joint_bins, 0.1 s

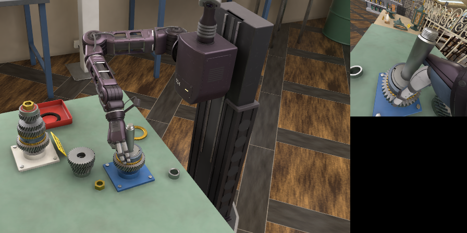R joints 88 24 -105 111 76 -32 42, 393 120 101, -29 23 -93, 54 84 5, 81, tips 14 -14 102, 20 89 104, 5 88 106, -8 36 47, -19 35 43. Torso joints 588. Base. Camera 846 1045 992, -46 -68 -58, -86 50 10

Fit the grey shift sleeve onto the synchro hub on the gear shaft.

130 130 128 125 138 129 118 255 128 128 128 128 128 128 128 128 128 128 128 128 128 128 128 128 128 128 128
